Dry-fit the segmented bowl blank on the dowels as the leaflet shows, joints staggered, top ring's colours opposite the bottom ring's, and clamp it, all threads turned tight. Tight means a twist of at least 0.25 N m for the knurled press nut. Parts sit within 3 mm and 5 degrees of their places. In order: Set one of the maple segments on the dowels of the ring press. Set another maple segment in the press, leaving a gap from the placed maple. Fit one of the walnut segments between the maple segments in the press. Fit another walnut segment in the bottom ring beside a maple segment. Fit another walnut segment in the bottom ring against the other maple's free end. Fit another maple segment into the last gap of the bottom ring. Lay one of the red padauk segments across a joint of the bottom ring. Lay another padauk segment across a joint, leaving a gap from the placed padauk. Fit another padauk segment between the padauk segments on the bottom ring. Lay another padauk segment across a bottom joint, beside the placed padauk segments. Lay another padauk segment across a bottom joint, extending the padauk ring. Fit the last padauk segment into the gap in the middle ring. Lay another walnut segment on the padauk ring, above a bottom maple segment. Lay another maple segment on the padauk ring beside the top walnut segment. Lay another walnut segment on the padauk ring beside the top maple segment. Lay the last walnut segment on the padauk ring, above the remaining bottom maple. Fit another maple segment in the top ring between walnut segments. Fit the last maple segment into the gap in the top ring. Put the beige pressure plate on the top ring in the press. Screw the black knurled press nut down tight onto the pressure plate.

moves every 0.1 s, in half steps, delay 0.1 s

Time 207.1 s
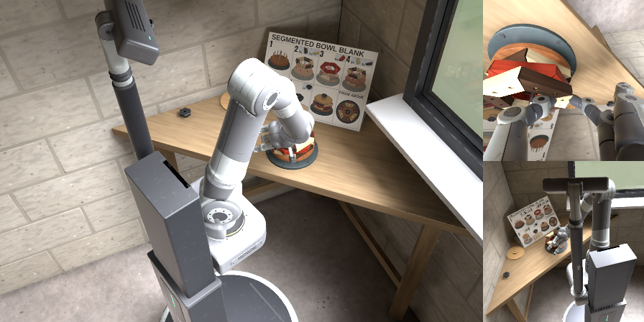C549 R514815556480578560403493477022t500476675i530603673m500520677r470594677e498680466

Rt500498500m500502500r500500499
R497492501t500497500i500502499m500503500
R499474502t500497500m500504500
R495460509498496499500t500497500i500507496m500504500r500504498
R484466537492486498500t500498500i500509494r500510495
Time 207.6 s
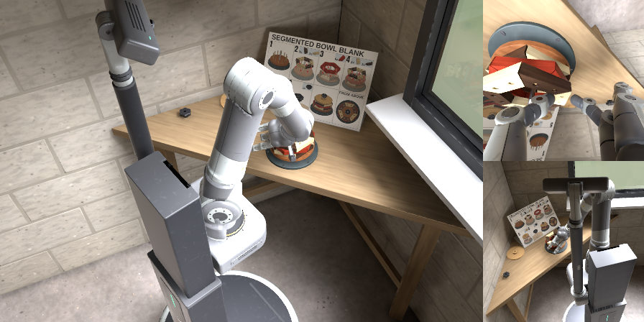C549 R514812556480578560403493477029t500472676i530601675m500524677r470594676e494679466

R474480563487476496500i500508494m500503501r500519490
R479496560487478494500i500513490r500518490
R485502541493484496500i500511492r500515490
R487502529495488496500t500499500i500511492m500501500r500513491
R487504527495490496500i500515488r500510492
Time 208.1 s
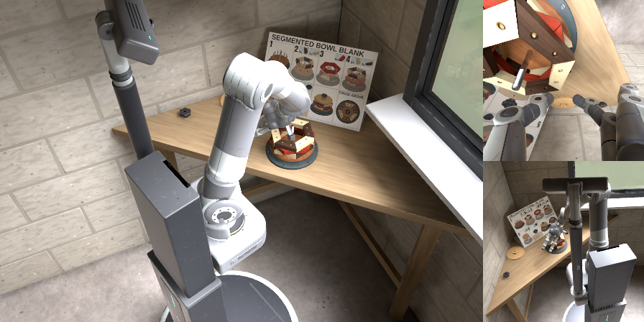C549 R509808568474583549408494462034t500470676i530610669m500528678r470614666e496680471

R487506529495490496500i500511490e511506526
R487504529495490496500r500503497e499506535
R487504529495488496500t500495500i500504497m500506500e487504540
R487506529495488496500t500494500m500507500e484506543
R486506531495488496500t500494500e484508545
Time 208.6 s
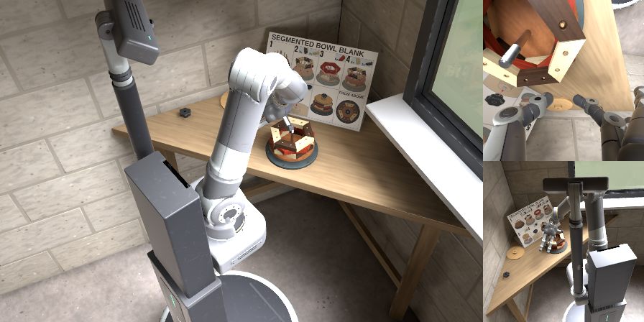C549 R505809576472587541412495452037t500469676i530623658m500529678r470624657e497682480

R485506533495488496500r500501500e482508545
R485504533495488494500e482508543
R485506533494488494500e483510541
R485506533494488494500e483512541
R483508541494484494500e479516548
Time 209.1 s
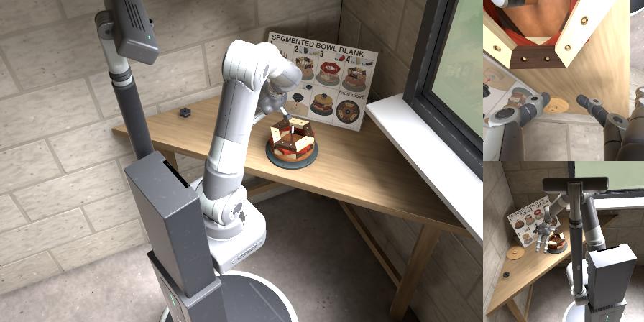C549 R501811584471590533418495442049t500463676i530625657m500535678r470625657e493684492

R477510552492480491500e474522561
R473512561492478491500e471526566
R469512566491476489500e470532568
R461514582490468484500e468546582
R454518601490462480500
